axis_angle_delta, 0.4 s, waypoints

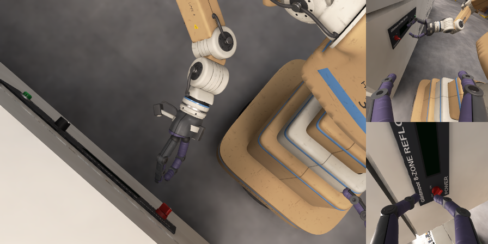R 418 -287 785, 92 26 -28, -34 22 -91, 28, tips 0 -23 146, 0 22 146. L 286 28 872, -2 -81 -59, -95 -17 27, 126, tips 0 75 146, 0 -74 147. Camera 417 -232 1723, -12 -11 -99, -65 76 0

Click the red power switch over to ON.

right position: -0.1 4.2 -3.7; rotation: 0.82 0.06 -0.56 23.3; gripper: 2.9; thumb: 0.0 0.1 0.0; index: 0.0 0.0 0.0
left position: 0.0 0.0 0.0; rotation: -0.80 -0.60 -0.04 0.1
